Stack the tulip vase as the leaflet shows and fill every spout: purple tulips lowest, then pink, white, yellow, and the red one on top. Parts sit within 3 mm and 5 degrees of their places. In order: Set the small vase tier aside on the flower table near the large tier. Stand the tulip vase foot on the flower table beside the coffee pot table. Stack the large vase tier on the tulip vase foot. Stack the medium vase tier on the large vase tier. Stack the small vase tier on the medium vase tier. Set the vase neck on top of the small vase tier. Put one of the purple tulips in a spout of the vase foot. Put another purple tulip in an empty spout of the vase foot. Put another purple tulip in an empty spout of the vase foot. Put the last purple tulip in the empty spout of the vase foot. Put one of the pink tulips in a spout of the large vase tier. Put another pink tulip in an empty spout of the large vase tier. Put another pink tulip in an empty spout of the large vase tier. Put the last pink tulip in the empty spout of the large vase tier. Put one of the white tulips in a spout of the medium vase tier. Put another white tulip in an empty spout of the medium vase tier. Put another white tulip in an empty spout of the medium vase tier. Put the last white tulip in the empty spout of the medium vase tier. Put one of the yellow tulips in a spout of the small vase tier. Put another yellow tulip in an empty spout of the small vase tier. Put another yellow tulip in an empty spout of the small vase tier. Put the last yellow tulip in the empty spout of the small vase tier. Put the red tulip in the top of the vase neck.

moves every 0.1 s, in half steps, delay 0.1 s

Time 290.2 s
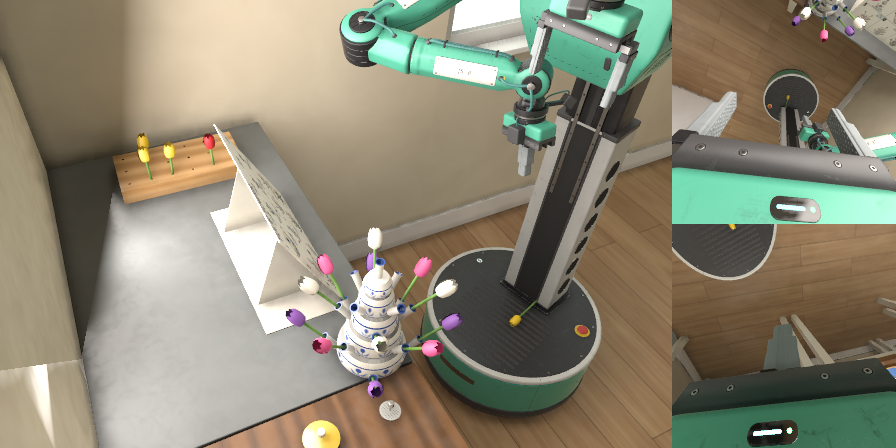C543 R608710510509598482546479414000e519655559 L588618445500600500433500574110e675585419

R502534502e500536502 L501534504e496538499
R502542502e500540502 L501540504e496542499
R502548502e499544504 L501546504e496546499
R502550502e499546504 L502548502e496548499
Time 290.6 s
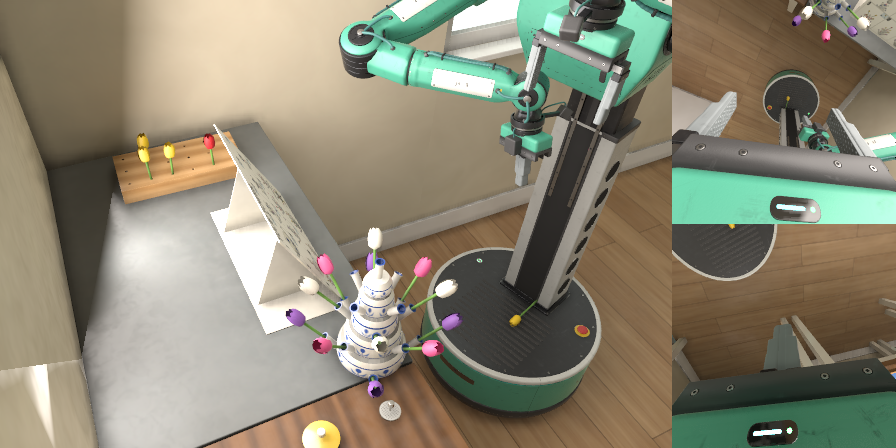C543 R608718509509598482546479414000e519662559 L588626445500600500433500574110e675593419

R500546502e499544504 L502544502e496546499
R500542502e499542504 L501542504e496546499
R502540502e500540502 L501540504e496544499
R502536502e498538502 L501536504e496540501
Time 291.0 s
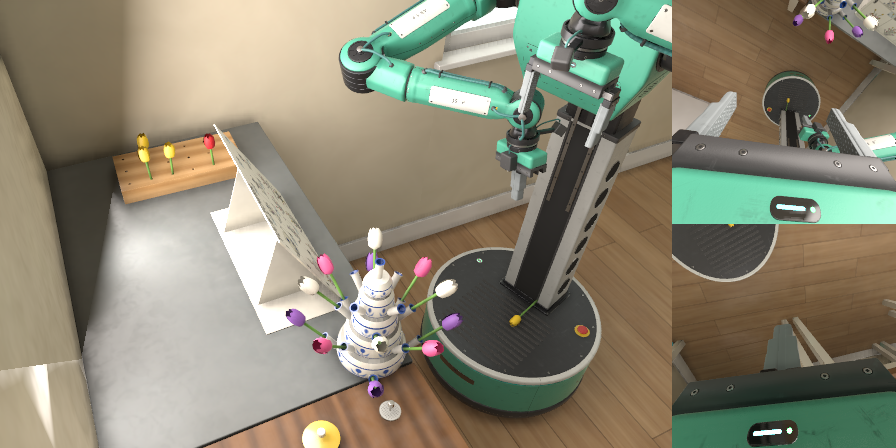C543 R608728509510598482546479414000e519672560 L588636445500600500433500574110e675602418

R502536502e498538502 L500536502e496540501
R499540504e497540503 L500540502e496542501
R499542504e499542504 L502542502e496546499
R500540502e500540502 L501538504e496544499
